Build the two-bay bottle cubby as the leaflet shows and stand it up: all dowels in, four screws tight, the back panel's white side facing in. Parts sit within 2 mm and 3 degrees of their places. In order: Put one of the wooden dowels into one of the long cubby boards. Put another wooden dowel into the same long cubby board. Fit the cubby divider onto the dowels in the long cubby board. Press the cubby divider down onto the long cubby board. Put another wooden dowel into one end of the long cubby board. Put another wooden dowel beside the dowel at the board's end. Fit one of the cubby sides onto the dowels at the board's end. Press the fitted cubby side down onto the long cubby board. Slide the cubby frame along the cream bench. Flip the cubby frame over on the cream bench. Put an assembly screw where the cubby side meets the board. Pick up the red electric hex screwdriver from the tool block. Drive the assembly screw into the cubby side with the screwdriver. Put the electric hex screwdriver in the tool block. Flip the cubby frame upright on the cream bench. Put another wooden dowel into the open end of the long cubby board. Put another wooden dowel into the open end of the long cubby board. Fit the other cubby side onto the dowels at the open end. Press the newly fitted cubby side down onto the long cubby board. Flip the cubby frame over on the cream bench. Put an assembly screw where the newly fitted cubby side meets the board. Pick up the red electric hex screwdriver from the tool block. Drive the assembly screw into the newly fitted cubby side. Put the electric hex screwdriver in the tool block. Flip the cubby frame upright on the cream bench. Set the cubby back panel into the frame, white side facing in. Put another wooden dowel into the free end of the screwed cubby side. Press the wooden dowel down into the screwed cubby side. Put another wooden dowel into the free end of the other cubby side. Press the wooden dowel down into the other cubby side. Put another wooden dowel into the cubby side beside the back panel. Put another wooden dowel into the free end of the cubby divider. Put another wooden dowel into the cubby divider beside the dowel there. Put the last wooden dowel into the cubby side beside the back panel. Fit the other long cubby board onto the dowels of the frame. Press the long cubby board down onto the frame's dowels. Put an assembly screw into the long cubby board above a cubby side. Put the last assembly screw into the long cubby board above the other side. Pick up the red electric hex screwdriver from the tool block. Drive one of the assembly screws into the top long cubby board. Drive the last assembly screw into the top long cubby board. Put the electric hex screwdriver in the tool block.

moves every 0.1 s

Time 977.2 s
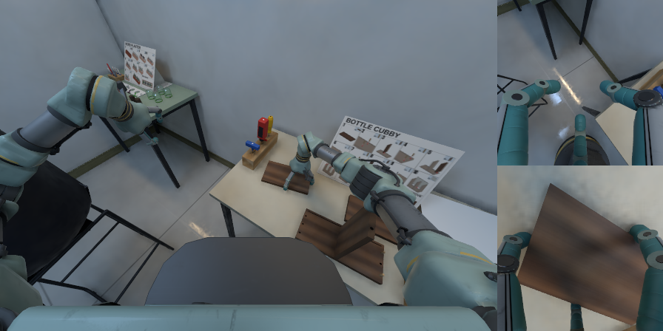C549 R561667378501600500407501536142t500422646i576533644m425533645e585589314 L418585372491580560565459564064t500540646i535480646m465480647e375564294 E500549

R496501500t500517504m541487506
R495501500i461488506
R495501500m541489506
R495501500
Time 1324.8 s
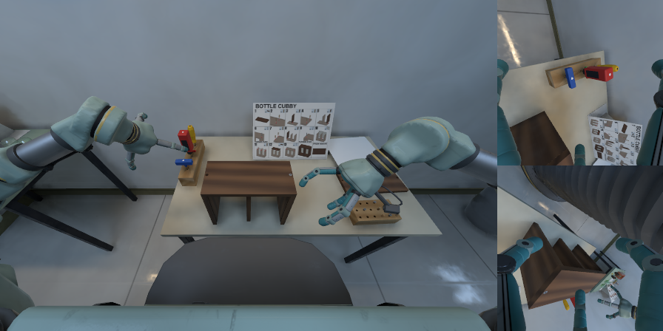C549 R550597307440579486422439485109t500435647i553531647m447531647e639560272 L422594361491579560466441573142t500601634i588449634m413449634e370564288 E500549

R540507512501502490500t500505500i490494500m510494500
R540511512501502490500t500507500i490494500m511494500
R540513512501502490500t500508500i490494500m511494500
R539515512501502489500t500509500i490494496m510494496
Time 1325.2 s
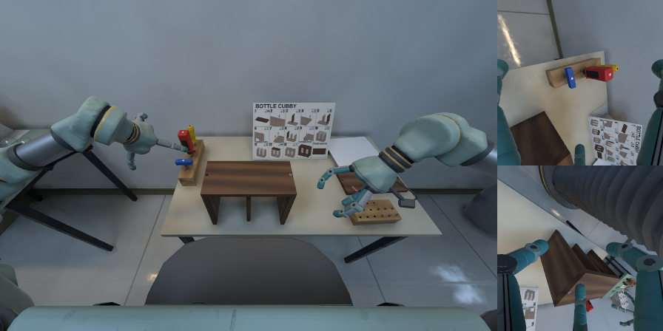C549 R562601311449585488416447486085t500444647i541524647m459524646e640558267 L422594361491579560466441573142t500601634i588449634m413449634e370564288 E500549

R539517512501502489500t500509500i490494492m510494491
R539518512501502489500t500509500i489494488m511494487
R539520512502502490500t500509499i489494490m510494490
R539521512502502490500t500512493i490494493m510494494
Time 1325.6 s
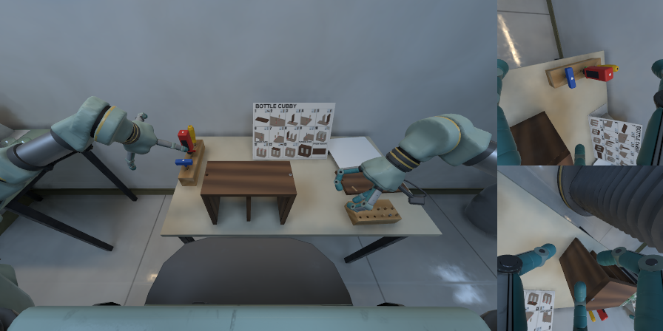C549 R575607315458590490411457487056t500455646i527516635m473516634e641557265 L422594361491579560466441573142t500601634i588449634m413449634e370564288 E500549

R539523512502502490500t500512490i491495497m509494498
R539524512501502490500t500512488i491495499m510494499
R538525512501503490500t500511492i495497500m505497500
R537525512502503490500t500508496i495497500m505498500
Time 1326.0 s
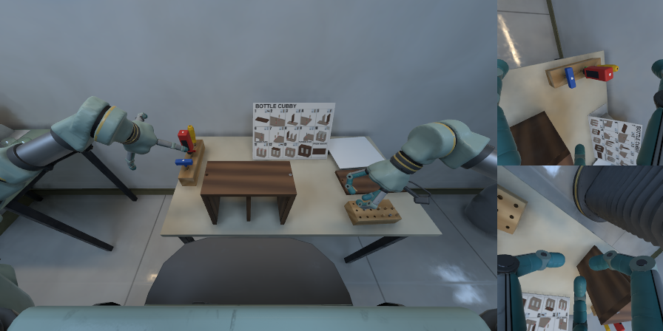C549 R588615319467594492406467489032t500471633i519511633m482510633e642557263 L422594361491579560466441573142t500601634i588449634m413449634e370564288 E500549

R536525511502502490500t500506499
R535526511502502490500t500505500m502499500
R534526511502502491500t500505500
R533527510502502491500t500503499
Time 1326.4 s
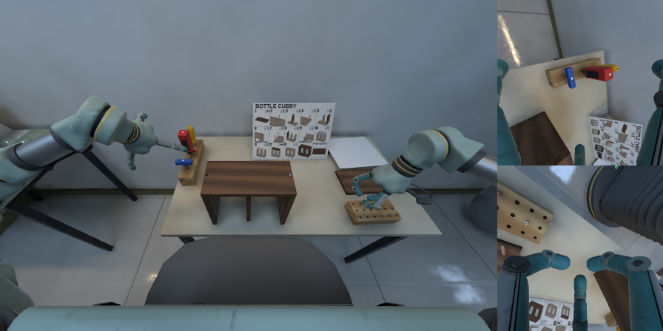C549 R599624323477597494403476491024t500477633i516509633m484509633e642559263 L422594361491579560466441573142t500601634i588449634m413449634e370564288 E500549

R532528509502502491500t500503498i497498498m503498498
R531529509502502491500t500504500i499500500m500499500
R530529510502502491500t500502500i498499499m502499499
R529531509502502491500t500501500i498499499m502499499
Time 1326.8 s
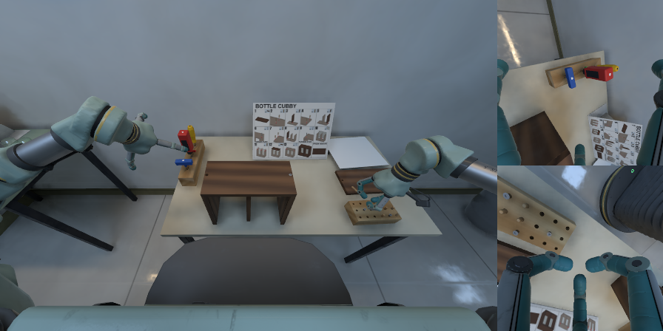C549 R609633327486599496401485493019t500480632i514508632m486508632e641561263 L422594361491579560466441573142t500601634i588449634m413449634e370564288 E500549

R527532508502502491500t500502500i501500500m499501500
R525533507502502491500m498501501e496508509
R523534506502502492500i502501501
R521534505503502492500
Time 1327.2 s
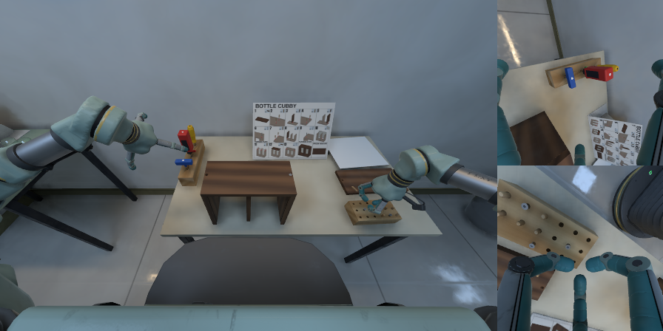C549 R618644329495600498400494495019t500482632i515509632m485509632e640563265 L422594361491579560466441573142t500601634i588449634m413449634e370564288 E500549

R517533504502502493500
R511524502502501495500
hold
hold
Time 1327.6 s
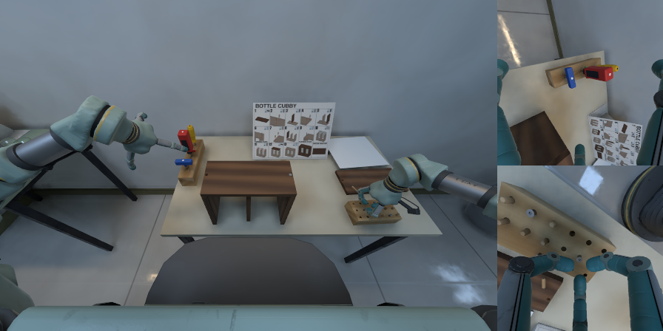C549 R621652330500600500400500496020t500482632i515509632m484509632e639566267 L422593361491579560466441573142t500601634i588449634m413449634e370564288 E500549

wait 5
R499498500
hold
hold
hold
hold
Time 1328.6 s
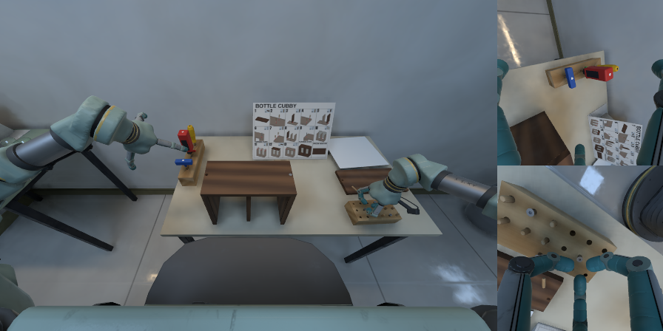C549 R621652330500600500400500496020t500482632i515509632m484509632e639566267 L422593361491579560466441573142t500601634i588449634m413449634e370564288 E500549

R499507499
R499515500
R499522500
R500522500
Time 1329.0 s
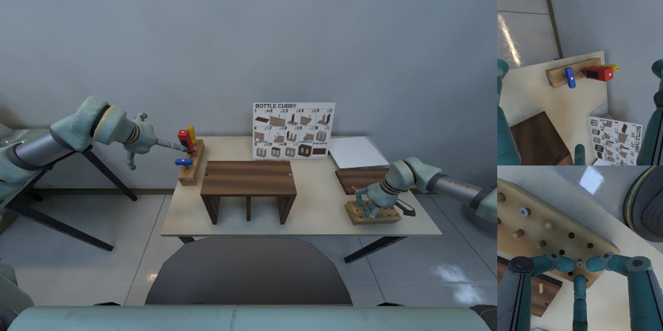C549 R621657331500600500400500496020t500482632i516509632m484509632e638568268 L422593361491579560466441573142t500601634i588449634m413449634e370564288 E500549

R500515499
hold
hold
hold
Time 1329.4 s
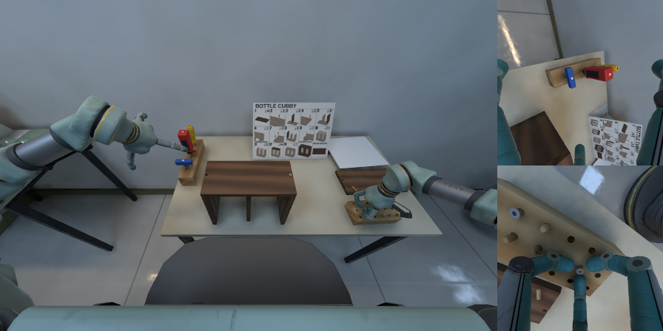C549 R621660331500600500400500496020t500482632i515509632m484509632e638570269 L422593361491579560466441573142t500601634i588449634m413449634e370564288 E500549

hold
Rt500505500i496498500m504498500
hold
Ri496498500m504498500
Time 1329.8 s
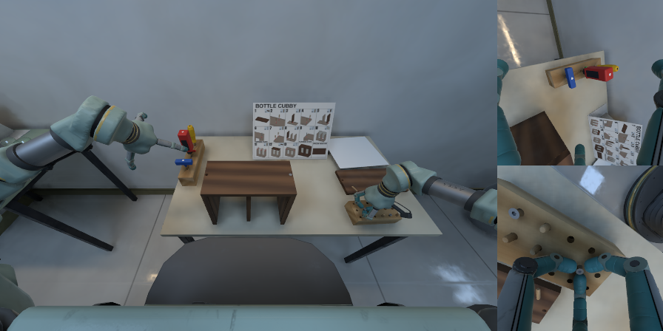C549 R621660331500600500400500496012t500487632i513507632m487507632e638570269 L422593361491579560466441573142t500601634i588449634m413449634e370564288 E500549

Rt500504500i496498500m504498500
Rt500504500i496498500m504498500
Rt500504500i496498500m504498500
Rt500503498i495497497m505497497
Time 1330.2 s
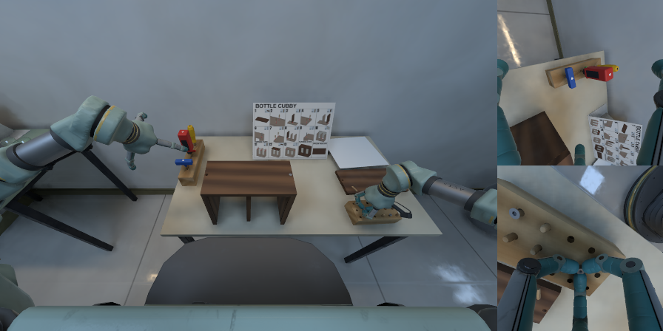C549 R621659331500600500400500496007t500489633i510506633m490506633e638570269 L422593361491579560466441573142t500601634i588449634m413449634e370564288 E500549

Rt500511491i484491486m516491486
Rt500518483i476486473m524486473
Rt500519483i476486472m524486472
R499494499i476486473m524486473
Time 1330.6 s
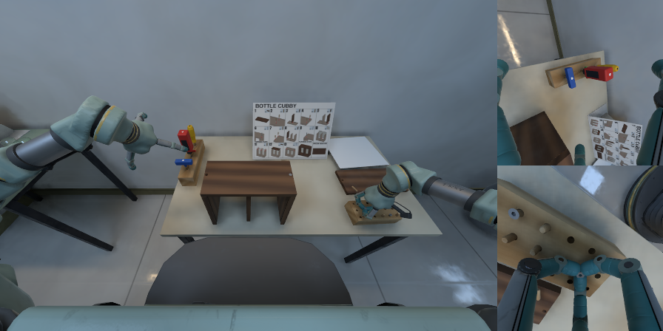C549 R621660331500600500400500496002t500492631i508505631m492505631e638570269 L422593361491579560466441573142t500601634i588449634m413449634e370564288 E500549

R499484499
R499475499
R499468500
R499462499
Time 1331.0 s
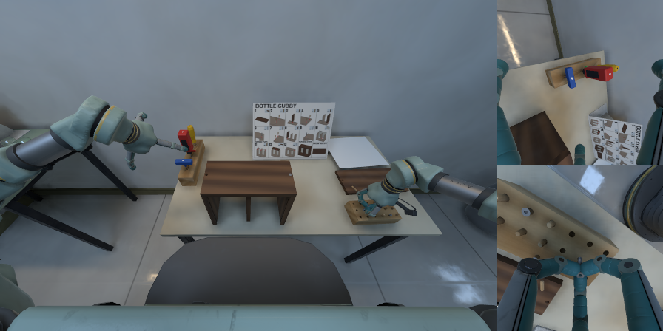C549 R621653331500600500400500496002t500492631i508505631m492505631e639568268 L422593361491579560466441573142t500601634i588449634m413449634e370564288 E500549

R498455499
R495450500
R493449500
R489451500
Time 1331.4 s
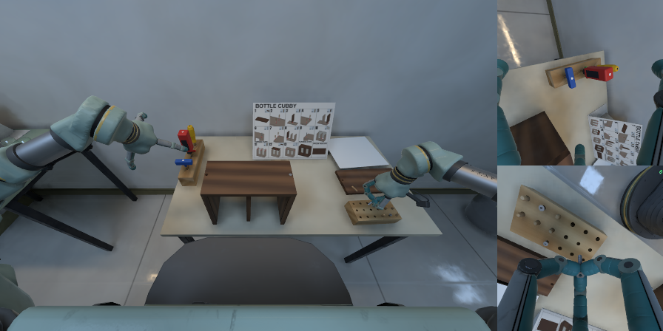C549 R620638331500600500400500496002t500492631i508505631m492505631e640562265 L422593361491579560466441573142t500601634i588449634m413449634e370564288 E500549

R486454500
R481456500499501500500
R476456500
R470456501
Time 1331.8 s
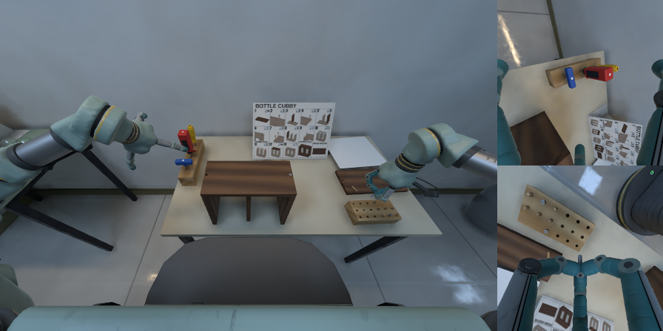C549 R614625331500600500400500497002t500492631i508505631m492505631e641558266 L422593361491579560466441573142t500601634i588449634m413449634e370564288 E500549

R466458501
R464461501
R464466500
R462468501e491490523
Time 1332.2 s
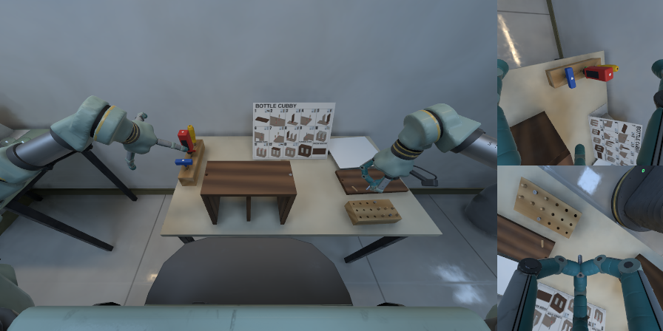C549 R603613332500600500400500497002t500492631i508505631m492505631e639556270 L422593361491579560466441573142t500601634i588449634m413449634e370564288 E500549

R458468501
R454469501500501500500
R453471501
R454474501
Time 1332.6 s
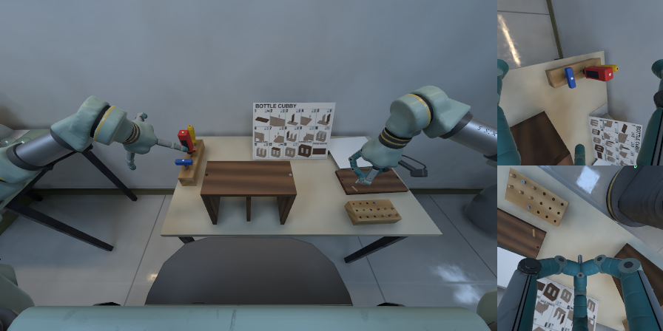C549 R589604333500600500400500498002t500492631i508505631m492505631e636553279 L422594361491579560466441573142t500601634i588449634m413449634e370564288 E500549

R454476501
R452477502
R449478502
R448479502
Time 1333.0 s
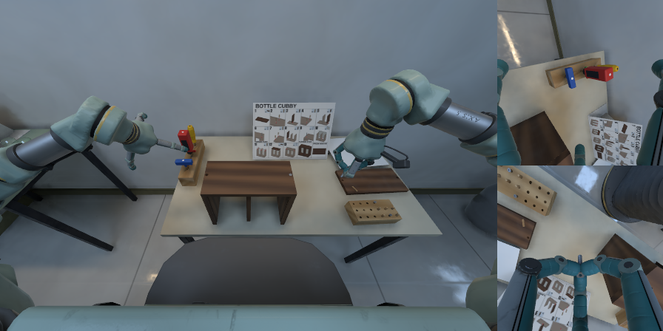C549 R574597334500600500400500498002t500492631i508505631m492505631e629550289 L422594361491579560466441573142t500601634i588449634m413449634e370564288 E500549

R451482501
R451483501
R448484501500501500500
R446484501
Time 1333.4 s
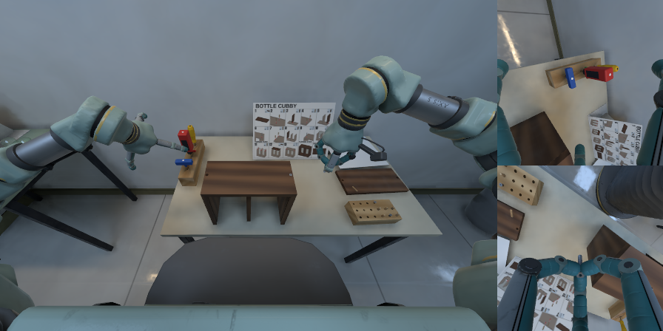C549 R558592335501600500400501498002t500492631i508505631m492505631e620548301 L422594361491579560466441573142t500601634i588449634m413449634e370564288 E500549

R447486501
R449488501
R448488502
R447489502
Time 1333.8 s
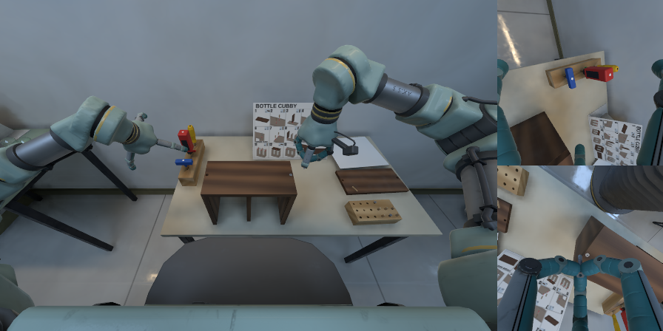C549 R542588336501600500400501499002t500492631i508505631m492505631e608546311 L422594361491579560466441573142t500601634i588449634m413449634e371564288 E500549

R446490501
R447492501500501501500
R449493501
R449494502
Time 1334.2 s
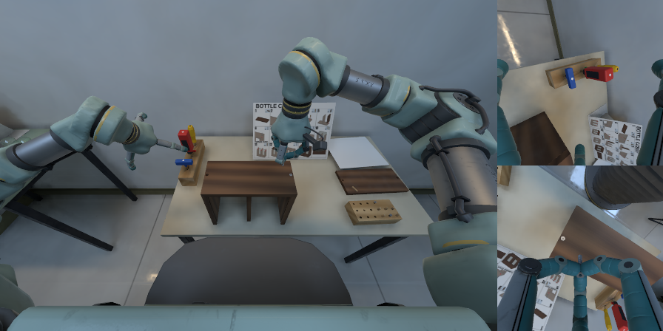C549 R525586337500600499400500499002t500492631i508505631m492505631e593545320 L422594361491579560465441573142t500601634i588449634m413449634e371564288 E500549

R447494502
R446496501
R449497501
R451498501
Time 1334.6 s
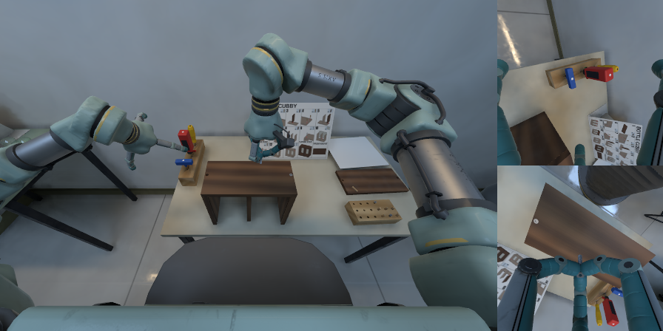C549 R509585338500600499400500499002t500492631i508505631m492505631e577544325 L422594361491579560465441573142t500601634i588449634m413449634e371564288 E500549

R451499501
R450501501501501500500
R449503501
R450504501
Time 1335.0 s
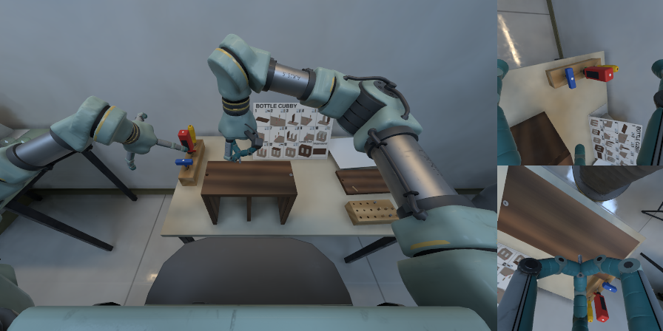C549 R493586339501600500400501500002t500492631i508505631m492505631e562543328 L422594361491579560465441573142t500601634i588449634m413449634e371564288 E500549

R452506501
R455507501
R457510500
R460513500500501501500
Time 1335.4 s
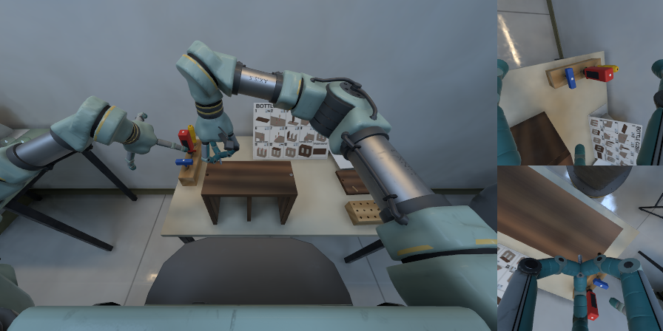C549 R478588340501600500400501500002t500492631i508505631m492505631e547543328 L422594361491579560465441573142t500601634i588449634m413449634e371564288 E500549

R462518500
R467522501
R473526500
R481524500
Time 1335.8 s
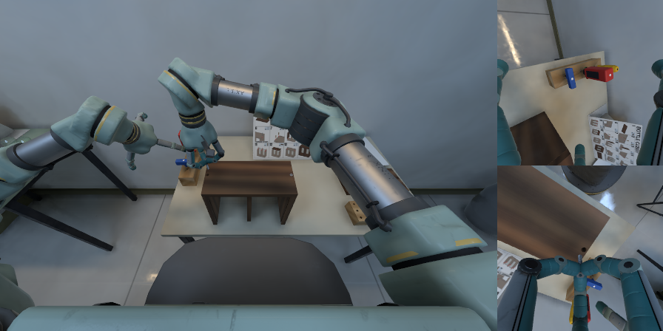C549 R468596340500600499400500501002t500492631i508505631m492505631e537547326 L423594361491579560465441573142t500601634i588449634m413449634e371564288 E500549

R490516499
hold
hold
hold
hold
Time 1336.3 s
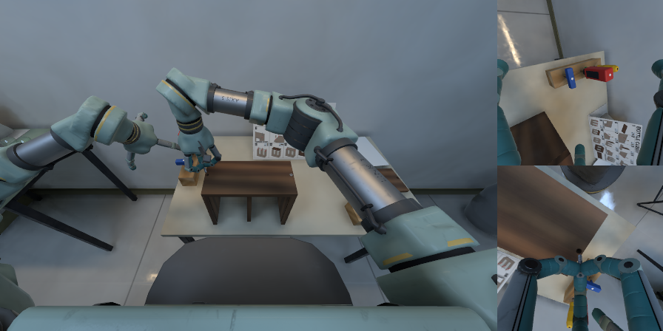C549 R466599340500600500400500501002t500492631i508505631m492505631e534550326 L423594361491579560466441573142t500601634i588449634m413449634e371564288 E500549

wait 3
R503498498
hold
Rm524485473
hold
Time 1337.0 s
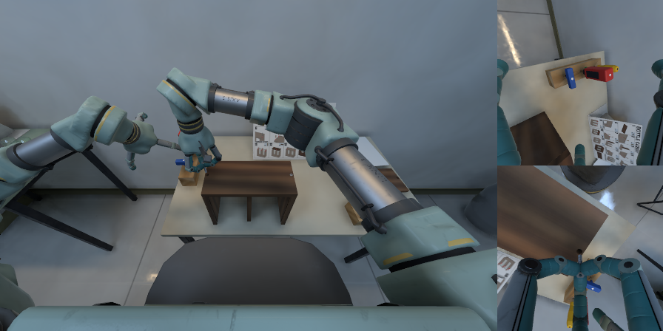C549 R466599340500600500400500501002t500492631i508504631m492505631e534550326 L423594361491579560465441573142t500601634i588449634m413449634e371564288 E500549

hold
R502504497
R504508496
R504512496501500500500
R503512497
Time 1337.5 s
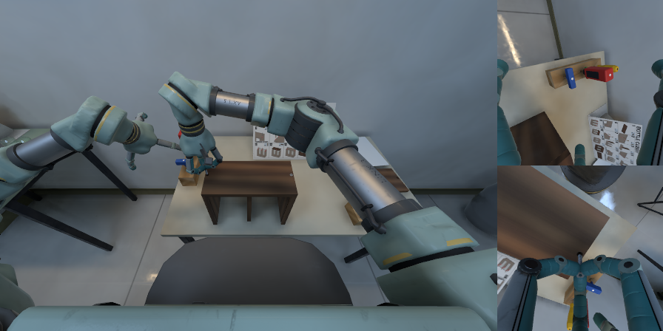C549 R467601340500600500400500501002t500492631i508504631m492505631e535552326 L423594361491579560465441573142t500601634i588449634m413449634e371564288 E500549

R502513498
R501513499500500500500
hold
hold
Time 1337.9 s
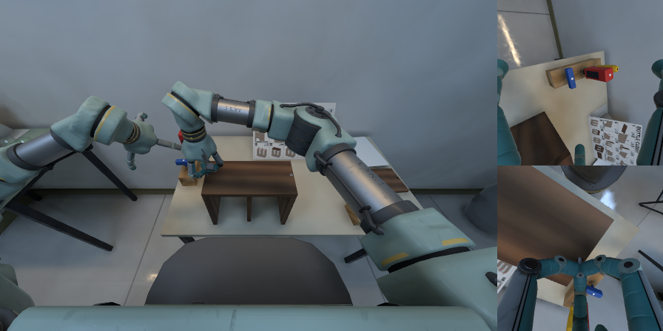C549 R467605340500600500400500501002t500492631i508504631m492505631e535555326 L423594361491579560465441573142t500601634i588449634m413449634e371564288 E500549

hold
hold
Rt500514488i481489481m519487480
Rt500505496i492496494m508495494
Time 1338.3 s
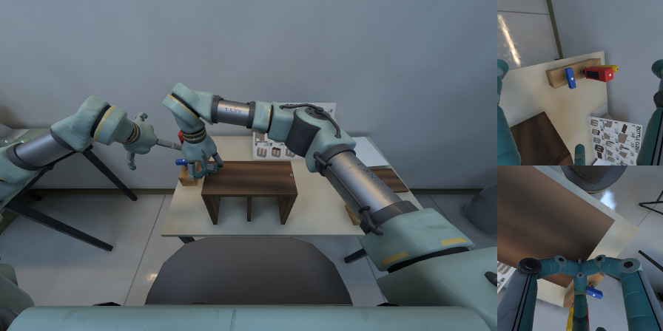C549 R467606340500600500400500501002t500492631i508504631m492505631e535555326 L423594361491579560465441573142t500601634i588449634m413449634e371564288 E500549

Rt500499500i501500500m499500500
Rt500498500i502501500m498501500
Rt500496500i503502500m497502500
Rt500496500i503502500m497502500
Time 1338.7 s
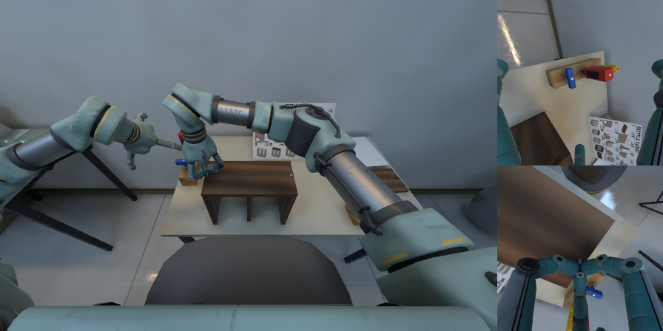C549 R467606340500600500400500501006t500489631i509505631m490506631e535555326 L423594361491579560465441573142t500601634i588449634m413449634e371564288 E500549

R501499499t500492501i506504501m494504501
Ri506503501
hold
Ri502501501m498501501
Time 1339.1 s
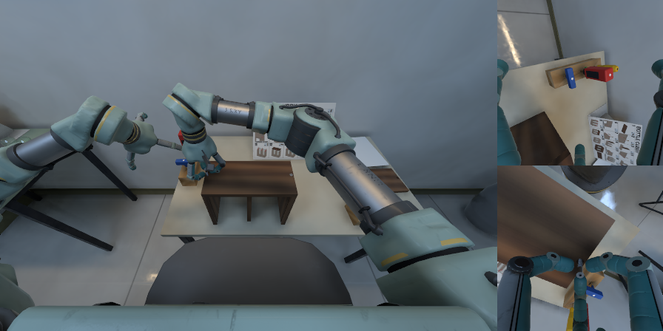C549 R467606340500600500400500501020t500482632i515509632m485509632e535555326 L423594361491579560465441573142t500601634i588449634m413449634e371564288 E500549

Rt500499501
hold
R501497499
R501486499
R502472499
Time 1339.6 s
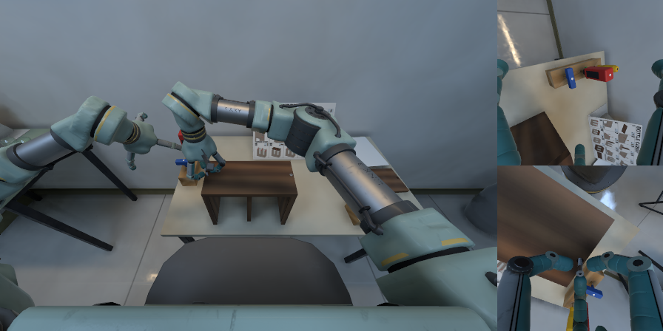C549 R467604340500600500400500501022t500481633i516509633m484509633e535555326 L423594361491579560465441573142t500601634i588449634m413449634e371564288 E500549

R503460500501501501500
R505455501502503501500e502475500
R511457503503505502500e510477501
R518462505505507503500e517483503
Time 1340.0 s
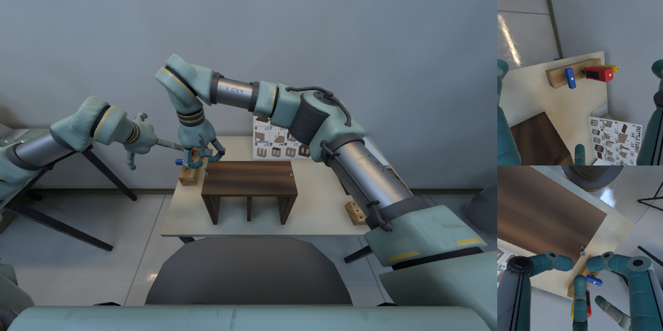C549 R468591341499600502400499504022t500481633i516509633m484509633e536547326 L423593361491579560465441573142t500601634i588449634m413449634e371563288 E500549

R527469506505508504500e529486504
R534475507506509504500e534493505
R540481507505509504500e542496504
R543483506505509504500e545499503
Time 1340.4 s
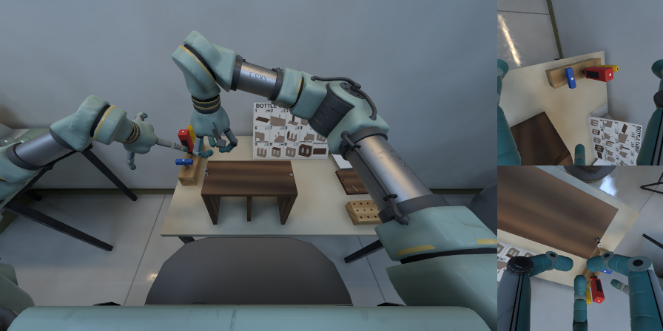C549 R478583343495599509401494514022t500481633i516509633m484509633e547543328 L423593361491579560466441573142t500601634i588449634m413449634e371563288 E500549

R546486506505508505500
R548489505505508505500
R550491505505508505500
R550493505505508504500
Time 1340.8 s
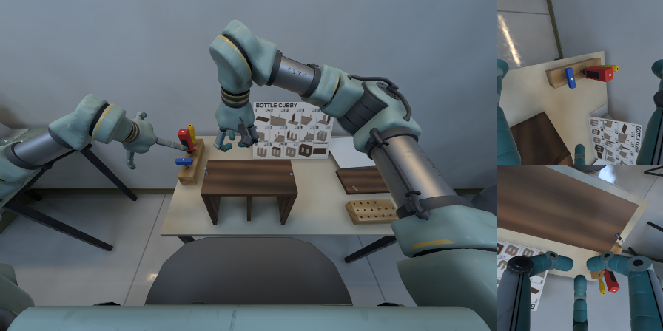C549 R493580345491598515403487522022t500481633i516509633m484509633e562543328 L422593361491579560465441573142t500601634i588449634m413449634e371563288 E500549

R549495505504508504500
R548496505504507504500
R550497504504507504500
R553497505504508505500
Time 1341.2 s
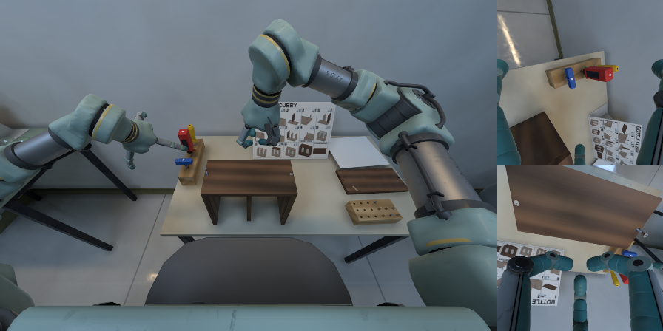C549 R508579347487597521406482529022t500481633i516509633m484509633e578545325 L422593361491579560465441573142t500601634i588449634m413449634e371563288 E500549

R554498505504508505500
R553499504504508505500
R551500504503507505500
R551500504503507504500
